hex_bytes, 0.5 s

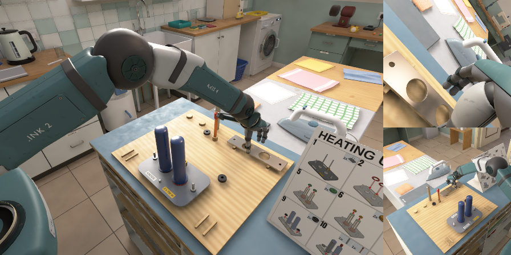R 225 523 590, 9 99 -11, 72 1 70, 69, tips 15 5 125, 24 89 125, 6 89 125. Base. Camera 592, -1 60 80, 100 2 0

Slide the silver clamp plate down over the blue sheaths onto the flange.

82E8D2929800800800482800800800800800800800800800800800800
